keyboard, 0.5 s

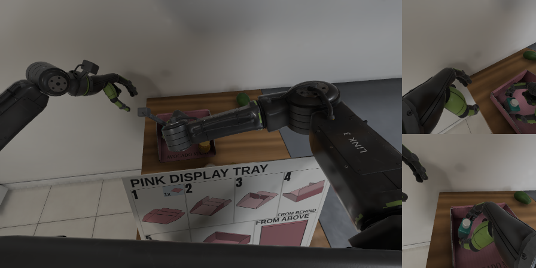R -115 526 378, -44 88 18, 36 -1 93, 52, tips 15 13 124, 24 80 125, 7 80 125, -10 40 66, -21 39 60. L -242 438 435, 46 89 -3, -6 0 -100, 56, tips 15 -11 124, 24 -82 125, 6 -83 125, -10 -41 66, -21 -39 60. Base. Head 2 56. Camera 575, 0 83 56, 100 0 0

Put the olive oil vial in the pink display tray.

R> d25 r58 w5 i3 q6 l3 z24 thumb 0 -12 0 index 0 11 0 middle 0 11 0
